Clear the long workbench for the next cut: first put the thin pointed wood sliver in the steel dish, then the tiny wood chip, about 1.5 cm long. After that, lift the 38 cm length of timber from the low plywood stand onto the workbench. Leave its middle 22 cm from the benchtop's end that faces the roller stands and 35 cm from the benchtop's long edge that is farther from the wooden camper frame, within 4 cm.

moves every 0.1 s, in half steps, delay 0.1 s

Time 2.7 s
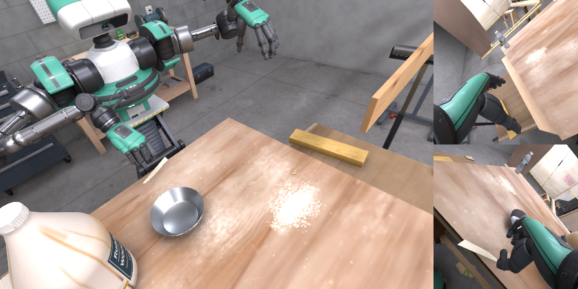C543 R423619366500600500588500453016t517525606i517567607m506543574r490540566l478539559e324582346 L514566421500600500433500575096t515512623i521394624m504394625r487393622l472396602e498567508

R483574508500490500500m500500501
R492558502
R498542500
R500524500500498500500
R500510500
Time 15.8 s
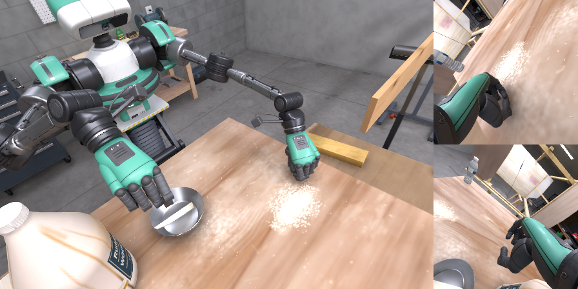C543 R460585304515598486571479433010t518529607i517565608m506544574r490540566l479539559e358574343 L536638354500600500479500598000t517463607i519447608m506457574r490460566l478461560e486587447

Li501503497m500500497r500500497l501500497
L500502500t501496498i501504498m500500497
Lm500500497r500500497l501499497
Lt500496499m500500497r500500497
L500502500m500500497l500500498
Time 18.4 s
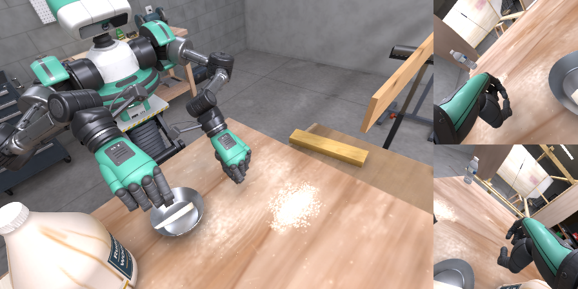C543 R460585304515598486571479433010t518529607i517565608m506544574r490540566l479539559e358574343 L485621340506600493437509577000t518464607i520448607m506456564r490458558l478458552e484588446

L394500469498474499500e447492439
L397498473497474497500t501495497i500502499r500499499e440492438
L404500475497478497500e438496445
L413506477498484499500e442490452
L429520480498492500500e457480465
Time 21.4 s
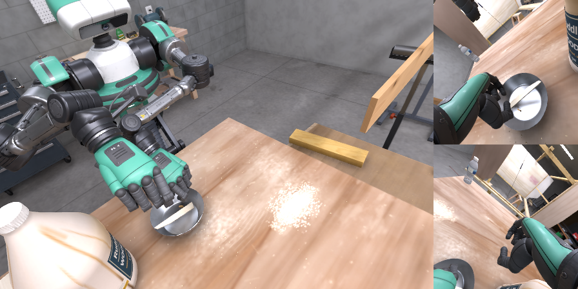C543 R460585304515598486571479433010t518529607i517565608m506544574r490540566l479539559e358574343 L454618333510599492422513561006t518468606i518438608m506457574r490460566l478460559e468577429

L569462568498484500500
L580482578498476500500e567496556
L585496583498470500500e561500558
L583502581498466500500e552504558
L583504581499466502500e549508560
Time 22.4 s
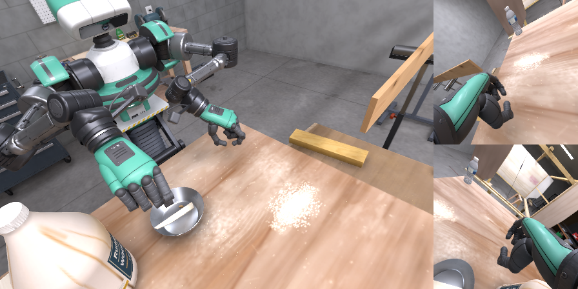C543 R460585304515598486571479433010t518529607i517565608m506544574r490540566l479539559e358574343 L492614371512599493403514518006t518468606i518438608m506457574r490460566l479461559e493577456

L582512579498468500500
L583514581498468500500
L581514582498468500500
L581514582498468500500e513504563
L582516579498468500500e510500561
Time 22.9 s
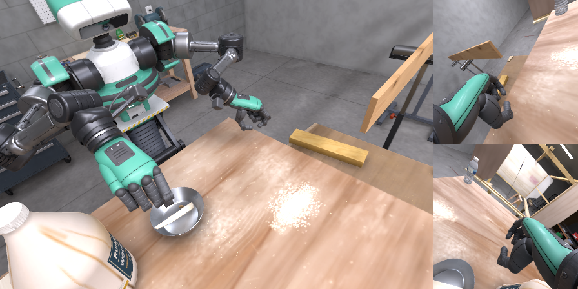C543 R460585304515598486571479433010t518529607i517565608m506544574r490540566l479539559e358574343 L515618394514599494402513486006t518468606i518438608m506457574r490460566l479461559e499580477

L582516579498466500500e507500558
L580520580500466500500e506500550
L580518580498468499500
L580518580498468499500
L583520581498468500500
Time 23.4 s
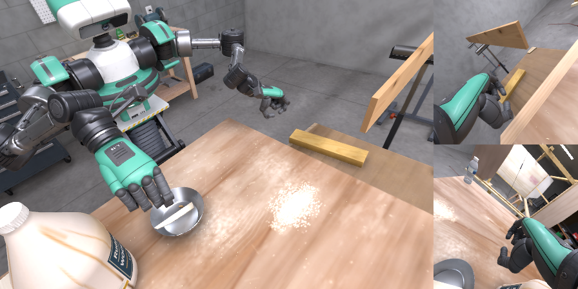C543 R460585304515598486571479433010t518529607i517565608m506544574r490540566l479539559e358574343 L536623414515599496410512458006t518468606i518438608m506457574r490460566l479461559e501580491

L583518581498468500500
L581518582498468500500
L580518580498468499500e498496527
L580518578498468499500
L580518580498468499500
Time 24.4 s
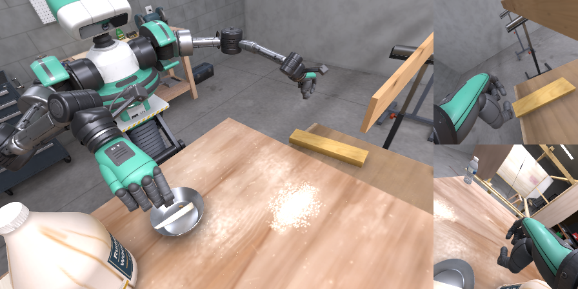C543 R461585304515598486571479433010t518529607i517565608m506544574r490540566l479539559e358574343 L578633455515599499440508421006t518468606i518438608m506457574r490460566l479461559e500582501

L572516571
L562514562
L550510548
L537506535
L523504521
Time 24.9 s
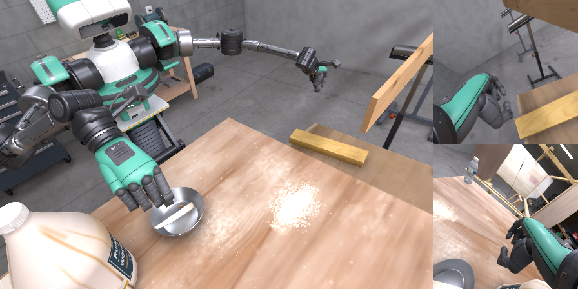C543 R461585304515598486571479433010t518529607i517565608m506544574r490540566l479539559e358574343 L593637470515599499440508421006t518468606i518438608m506457574r490460566l479461559e500583499

hold
L502500501
L500498498
hold
hold
hold
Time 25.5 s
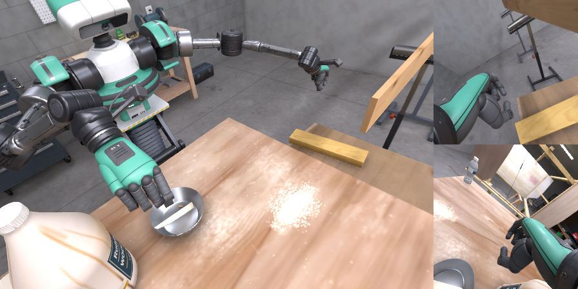C543 R460585304515598486571479433010t518529607i517565608m506544574r490540566l479539559e358574343 L594637471515599500440509421006t518468606i518438608m506457574r490460566l479461559e500583499

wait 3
R500498500 L500502498
Re502504500 L500508498e500512500
Re503508497 L500512500e500522502
L500518500e500528502
R500496500e505512497 L500518500e500530502
Re505514497 L500522500e500532502
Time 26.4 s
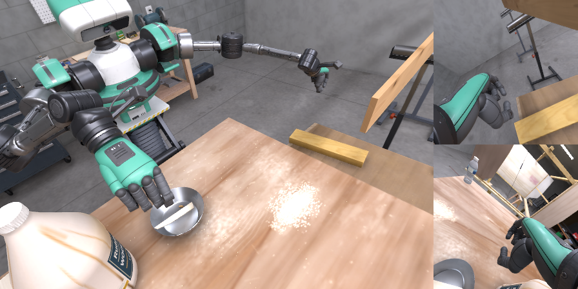C543 R461585304515598486571479433010t518529607i517565608m506544574r490540566l479539559e358576343 L594640471515599499440509421006t518468606i518438608m506457574r490460566l479461559e500588499

R499496502e507518496 L499528502e501538504
Re509520496 L500530500e503542503
Re509520496 L500534500e503544503
Re511522493 L500536500e503546503
Re511522495 L500538500e503548505
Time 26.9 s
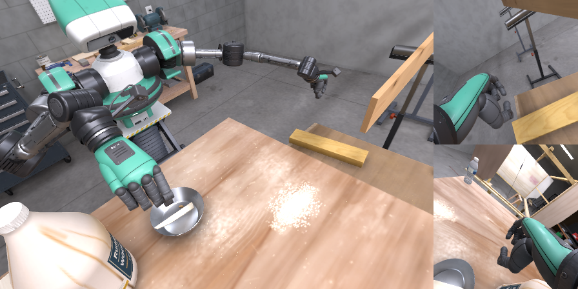C543 R461585304515598486572479433010t518529607i517565608m506544574r490540566l479539559e361581342 L594648471515599499440509421006t518468606i518438608m506457574r490460566l479461559e500599500

Re513524493 L498542500e503552505
Re513524493 L500544500e503552503
R498496500e513522495 L500544500e503550503
Re513520495 L500546500e504550501
Re513520495 L498542500e505548503
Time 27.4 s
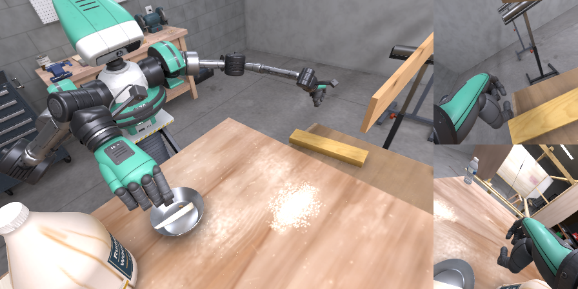C543 R460585304515598486571479433010t518529607i517565608m506544574r490540566l479539559e364587340 L594660471515599500440509421006t518468606i518438608m506457574r490460566l479461559e501612501

Re513520495 L500538500e505546503
Re513520495 L500536502e505544505
Re515520494 L500536500500500502500e505544505
Re517524494 L500540500e505550505
R500498502e519526494 L500544498e505554505
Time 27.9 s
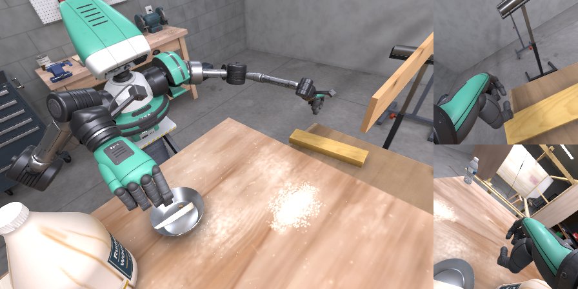C543 R460585304515598486572479433010t518529607i517565608m506544574r490540566l479539559e368593339 L594670471514599500440509421006t518468606i518438608m506457574r490460566l479461559e502624502

Re519524495 L500544500e504556507
Re519524495 L500542500e504554507
Re519524495 L500542500e504554507
Re522524497 L500540500e506552507
R498500500e522526497 L500538500e506552507
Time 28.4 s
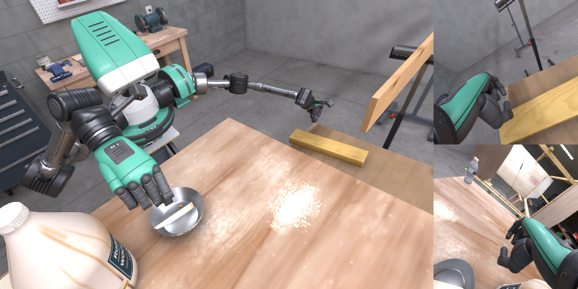C543 R460585304515598486572479433010t518529607i517565608m506544574r490540566l479539559e373599338 L594682471514599500440509421006t518468606i518438608m506457574r490460566l479461559e503638504

Re522524499 L500536500e506550507
Re520520499 L500532502e504546507
Re518516500 L498528500e503540505
R500500502e515514501 L498524500e503534503
R500502500e510512500 L500520500500500498500e501530504
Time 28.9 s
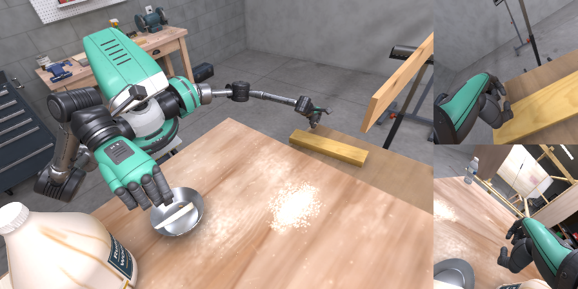C543 R460585304515598486572479433010t518529607i517565608m506544574r490540566l479539559e378604338 L594690471514599500440508421006t518468606i518438608m506457574r490460566l479461559e504649505

Re510510500 L500516500e500526502
Re508508500 L500514500e500522500
R500502500 L498510500e500518500
L498508500e500516498
Le500510498
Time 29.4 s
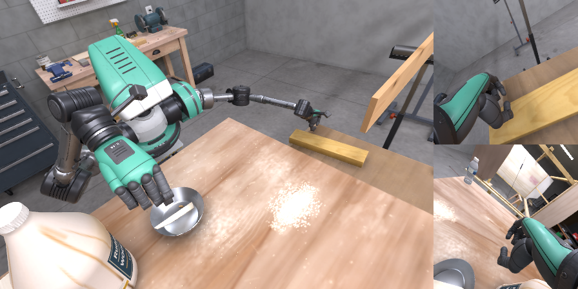C543 R460585304515598486572479433010t518529607i517565608m506544574r490540566l479539559e380605338 L594694471515599499440509421006t518468606i518438608m506457574r490460566l479461559e504655506

L500500500
hold
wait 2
Lt500502502i499497502m500499501
Lt499515512i498483507m499495513r499499505l500500502
Lt499541515i498461509m497469536r498489531l500500518
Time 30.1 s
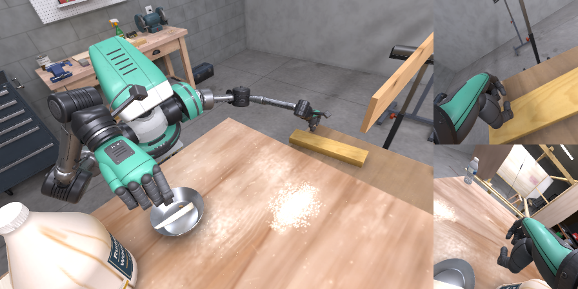C543 R460585304515598486572479433010t518529607i517565608m506544574r490540566l479539559e380605338 L594693471515599499440509421008t518469608i518436609m506456575r490460566l479461560e504655505

Lt496559502i502444500m496441538r496453548l496476542
Lt497552489i502456494m497427521r494418534l490437538
Li505473491m500439499r499427511l487417506
Lt500511490i503487493l492440487
Lr503485493l499471481
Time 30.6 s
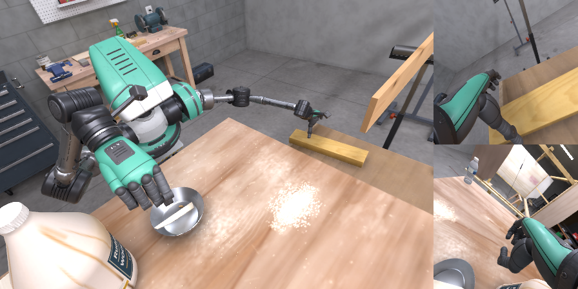C543 R460585304515598486572479433010t518529607i517565608m506544574r490540566l479539559e380605338 L594694471515599499440509421096t514534609i519375610m503377611r486382611l468391598e504655505

Lm501497498r501490494l502491490
Le503490503
Le504476507
Lt500501500e504466509
Le504466507
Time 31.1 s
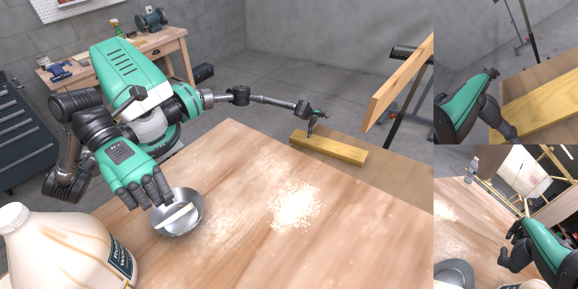C543 R461585304515598486572479433010t518529607i517565608m506544574r490540566l479539559e380605338 L594694471515599500440509421096t515536606i521370607m504370608r488369604l469377586e505651507

Le503470505
Le503472505
Le503474503
Le502478501
L500498502e502478501
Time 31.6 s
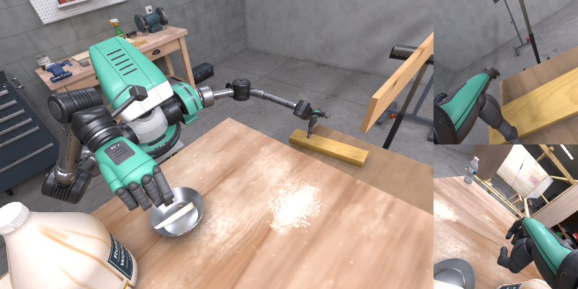C543 R461585304515598486572479433010t518529607i517565608m506544574r490540566l479539559e380605338 L594694471515599500440509421096t515537607i521370607m504370608r488369604l469376585e506644507

Le500482502
Le502482500
Le502480500
hold
Le502482500
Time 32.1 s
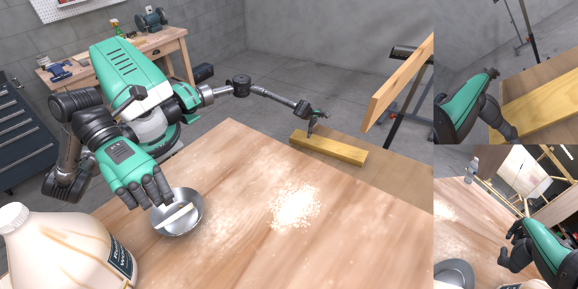C543 R460585304515598486572479433010t518529607i517565608m506544574r490540566l479539559e380606338 L594694471515599500440509421096t515537606i521370607m504370608r488369604l469376585e506640508

hold
Le501480498
L498502500e501480498
Le501478498
L498502500
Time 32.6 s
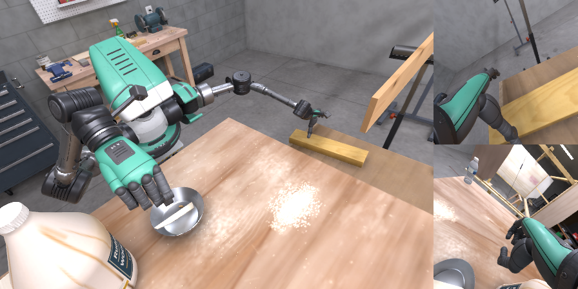C543 R460585304515598486572479433010t518529607i517565608m506544574r490540566l479539559e380606338 L594693471515599500440509421096t515537606i521370607m504370608r488369604l469376585e507635507

hold
hold
hold
hold
hold
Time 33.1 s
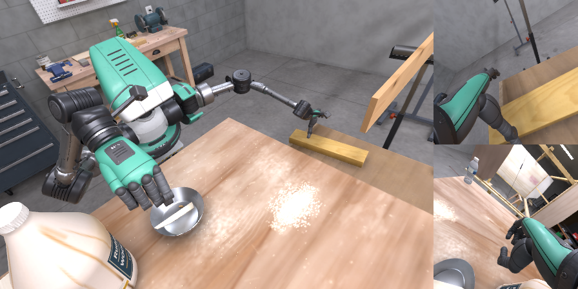C543 R460585304515598486572479433010t518529607i517565608m506544574r490540566l479539559e380606338 L594694471515599500440509421096t515537606i521370607m504370608r488369604l469376585e507634507

L511502485498500500500t500495505i501505505m500505505r500505505l502503504e510492479
L524504470
L537506454i500505504m500505504r500505504l501503503
L543514447t500499500m500501500
L548522440t500494502i500504502m500502500
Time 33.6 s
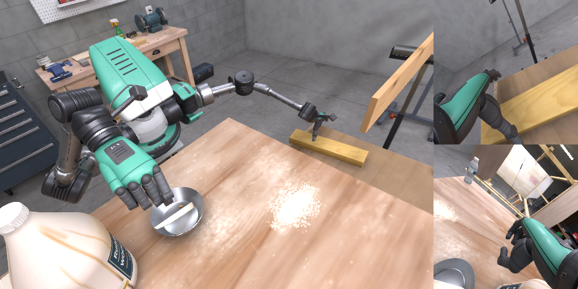C543 R460585304515598486572479433010t518529607i517565608m506544574r490540566l479539559e380606338 L599695465515599499440508421096t515532611i521375612m504375613r488374609l471380590e510633500

L546532442t500499500i500501500m500499500
L530546460t500497501i500502501m500501501
L514556480t500495503i500503502m500502501
L505556495t500492505i500505503m500504502
L500546500t500494504m500503501
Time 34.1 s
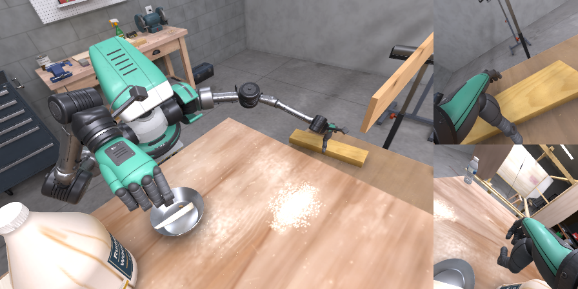C543 R461585304515598486572479433010t518529607i517565608m506544574r490540566l479539559e380606338 L607707454514599499440508421096t515525614i521380614m504377614r488375609l471382591e514640478

L499534502t500506498i500496498m500498500
L500522500t500508496m500497499
L500512500
hold
hold
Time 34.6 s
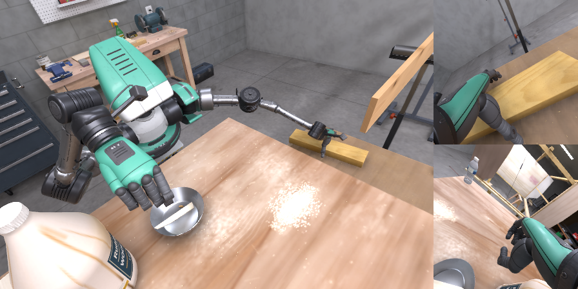C543 R460585304515598486572479433010t518529607i517565608m506544574r490540566l479539559e380606338 L607713454515599499440508421096t515531612i521376612m504375613r488375609l471382591e513643476

hold
hold
hold
L500498502
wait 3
Lt504497504i501504504m500504505r499504505l495502502
Lt505487509i501510506m499509505r499512506
Lt505482510i502512506m499511504r497512506
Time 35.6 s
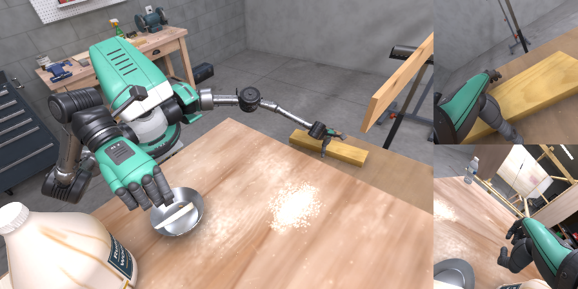C543 R461585304515598486572479433010t518529607i517565608m506544574r490540566l479539559e380606338 L607713454515599499440508421096t518527616i522380616m504379617r487379613l468385594e513643476

Lt494481507i503511505m498508504r496513505
Lt492471507i504513505m499513503r495513504
Lt493479505i504513504m500513502r497513503
Lt505500501i503513503m502513502r499513503
Lt510506498i501513502m502513501r501513502
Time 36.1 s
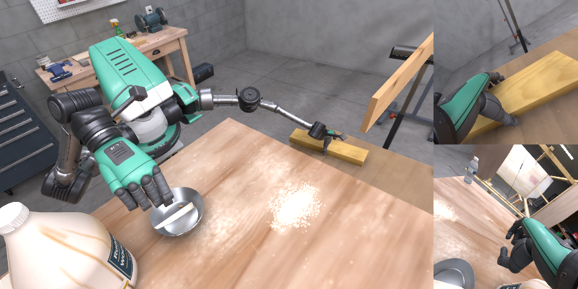C543 R460585304515598486572479433010t518529607i517565608m506544574r490540566l479539559e380606338 L607713454515599499440508421087t512499626i527398622m503397621r482398619l467386595e513643476

Lt511499500i501513502m501513500r501513501
Lt499495500i501513501m500513500r500513501
L498500499t490495500i500513501m500512499r500513500
Lt483494500i499513501m500512499r500513500
Li498513500m500512498r501513500
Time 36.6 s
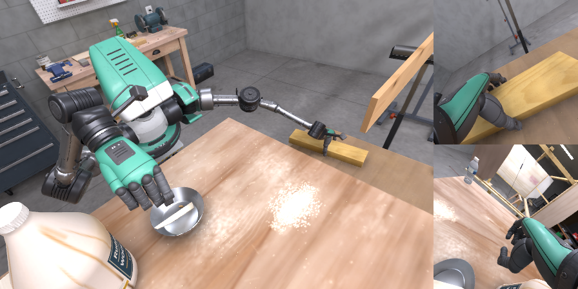C543 R460585304515598486572479433010t518529607i517565608m506544574r490540566l479539559e380606338 L607713455515599499440509421085t516510623i528411624m504410621r482410620l467386595e513643476

Lt487490501i497513500m501512498r502512499
L500500500
hold
Lt497487503i498513499m501512498
Lt496486503
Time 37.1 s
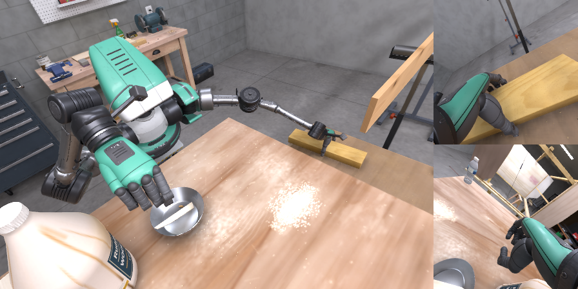C543 R460585304515598486572479433010t518529607i517565608m506544574r490540566l479539559e380606338 L607713454515599500440509420086t509515621i527415625m504413621r482412620l467386595e513643476

Lt495485503i498512499
L501500504498502500500t493485503e501492504
L501500504498504500500t493485503m500511498l500499499
L501496504t492484503
L500494502
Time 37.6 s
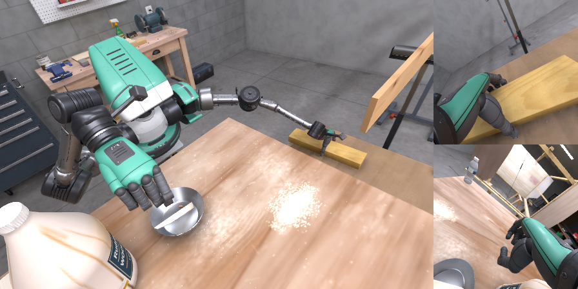C543 R461585304515598486572479433010t518529607i517565608m506544574r490540566l479539559e380606338 L607713455515599499439509421087t506517620i526416625m504414621r482412620l467386595e513642477

L500490502
L498484500
L496476499
L494470499
L496474501
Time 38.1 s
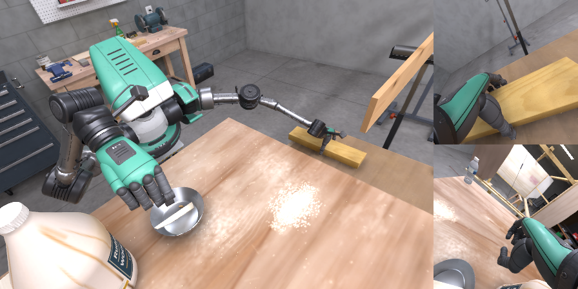C543 R461585304515598486572479433010t518529607i517565608m506544574r490540566l479539559e380606338 L607709455515599498439508421087t503517620i526417625m504414621r482412620l467386595e513640479

L498484500
hold
hold
L491488496
L482480492
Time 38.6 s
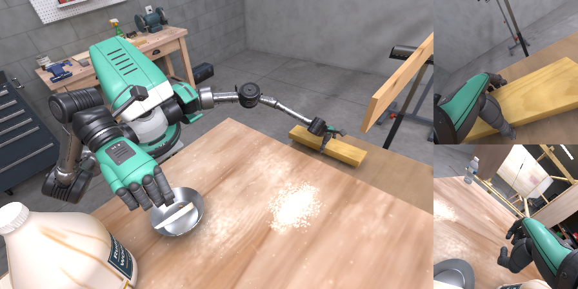C543 R461585304515598486572479433010t518529607i517565608m506544574r490540566l479539559e380606338 L607708455515599498439508421087t503517620i526417625m504414621r482412620l467386595e513639480

L473470488500498500500
L466464485
L458452479500498502500
L451442476500498502500
L445428474500496502500
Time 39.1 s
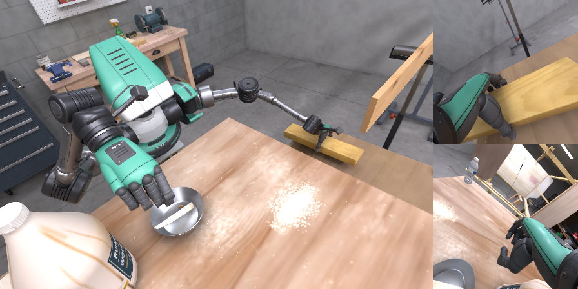C543 R461585304515598486572479433010t518529607i517565608m506544574r490540566l479539559e380606338 L598698450515599499440508421087t503517620i526417625m504414621r482412620l467386595e513634488

L441416475e494468528
L438406473500496502500e493468524
L437402476500496502500e494472520
L436400474500496502500e494470512
L436400474500496502500
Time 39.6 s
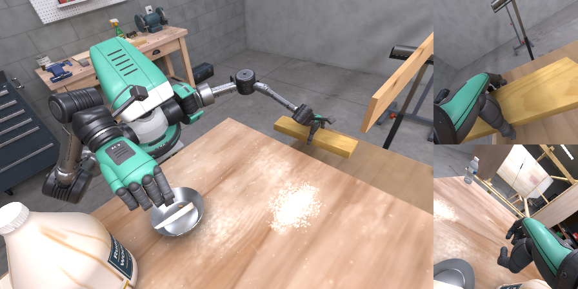C543 R461585304515598486572480433010t518529607i517565608m506544574r490540566l479539559e380606338 L583676444516599500443509419087t503517619i526417625m504414621r482412620l467386595e511627494

L436396474
L436400474500496502500
L438402471e495466487
L437406467501498504500e490438482
L437406467500502502500e482418484
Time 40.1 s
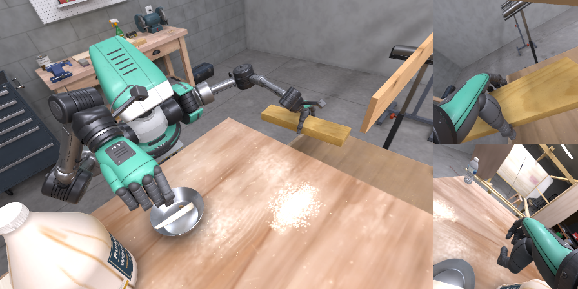C543 R461585304515598486572479433010t518529607i517565608m506544574r490540566l479539559e380606338 L567652437515599500445509417087t503517619i526417625m504414621r482412620l467386595e510618493

L438406465500508502500e474414486
L439412459500522502500e475432491
L440424454500532502500e482456494
L443430448500538502500e486468495
L444436443500540502500e487470489
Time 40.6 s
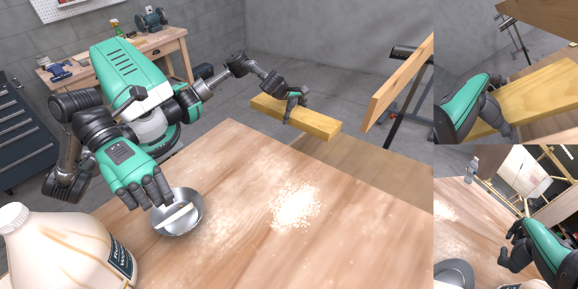C543 R461585304515598486572479433010t518529607i517565608m506544574r490540566l479539559e380606338 L552632426515599498429509430087t503517619i526417625m504414621r482412620l467386595e505603490

L444442437499540502500e488472482
L445446431498540500500e488472476
L447454424500540500500e489472470
L449462422500538500500e489474463
L452470417500538500500e491478461
